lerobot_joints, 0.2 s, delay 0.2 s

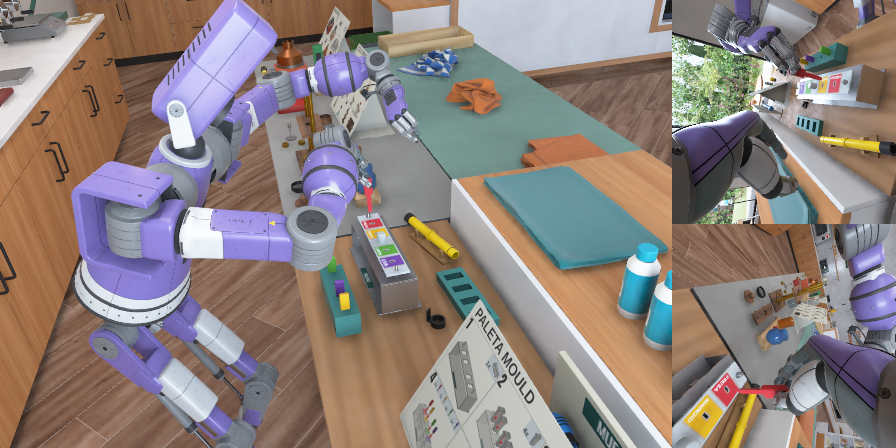R joints 105 -10 -79 93 60 -57 -27, 385 311 246, 51 27 -82, -47 88 1, 7, tips 15 36 124, 23 58 126, 6 58 125, -10 42 59. L joints 100 89 -64 74 135 -75 -122, 487 502 292, 64 0 -77, 0 100 0, 16, tips 15 -25 125, 15 -69 125, 6 -43 74, -10 -40 66. Torso joints 411. Base. Camera 658 -947 926, -23 82 -53, 97 23 -8
{"right_j1.pos": 105.0, "right_j2.pos": -9.6, "right_j3.pos": -78.9, "right_j4.pos": 92.9, "right_j5.pos": 60.1, "right_j6.pos": -56.8, "right_j7.pos": -26.6, "right_grip.pos": 7, "right_thumb_x.pos": 15.0, "right_thumb_y.pos": 35.8, "right_thumb_z.pos": 124.5, "right_index_x.pos": 23.3, "right_index_y.pos": 57.9, "right_index_z.pos": 125.6, "right_middle_x.pos": 6.4, "right_middle_y.pos": 57.6, "right_middle_z.pos": 125.0, "right_ring_x.pos": -10.2, "right_ring_y.pos": 42.0, "right_ring_z.pos": 58.6, "left_j1.pos": 99.8, "left_j2.pos": 88.6, "left_j3.pos": -64.1, "left_j4.pos": 73.8, "left_j5.pos": 135.1, "left_j6.pos": -75.1, "left_j7.pos": -122.3, "left_grip.pos": 17, "left_thumb_x.pos": 15.3, "left_thumb_y.pos": -25.0, "left_thumb_z.pos": 124.5, "left_index_x.pos": 15.4, "left_index_y.pos": -69.1, "left_index_z.pos": 125.3, "left_middle_x.pos": 6.3, "left_middle_y.pos": -43.2, "left_middle_z.pos": 74.4, "left_ring_x.pos": -9.7, "left_ring_y.pos": -40.4, "left_ring_z.pos": 65.9, "t1.pos": 410.9, "forward.pos": 0.0, "left.pos": 0.0, "turn_left.pos": 0.0}

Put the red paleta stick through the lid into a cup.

{"right_j1.pos": 108.4, "right_j2.pos": -10.2, "right_j3.pos": -85.3, "right_j4.pos": 90.0, "right_j5.pos": 61.6, "right_j6.pos": -49.3, "right_j7.pos": -24.4, "right_grip.pos": 0, "right_thumb_x.pos": 15.1, "right_thumb_y.pos": 40.1, "right_thumb_z.pos": 123.3, "right_index_x.pos": 22.8, "right_index_y.pos": 55.6, "right_index_z.pos": 124.9, "right_middle_x.pos": 6.3, "right_middle_y.pos": 55.3, "right_middle_z.pos": 123.9, "right_ring_x.pos": -10.2, "right_ring_y.pos": 41.9, "right_ring_z.pos": 58.3, "left_j1.pos": 99.8, "left_j2.pos": 88.6, "left_j3.pos": -64.1, "left_j4.pos": 73.8, "left_j5.pos": 135.2, "left_j6.pos": -75.2, "left_j7.pos": -122.3, "left_grip.pos": 17, "left_thumb_x.pos": 15.4, "left_thumb_y.pos": -25.1, "left_thumb_z.pos": 124.5, "left_index_x.pos": 15.4, "left_index_y.pos": -68.8, "left_index_z.pos": 125.2, "left_middle_x.pos": 6.2, "left_middle_y.pos": -43.3, "left_middle_z.pos": 74.6, "left_ring_x.pos": -9.7, "left_ring_y.pos": -40.2, "left_ring_z.pos": 65.3, "t1.pos": 410.9, "forward.pos": -0.2, "left.pos": -0.2, "turn_left.pos": 0.0}
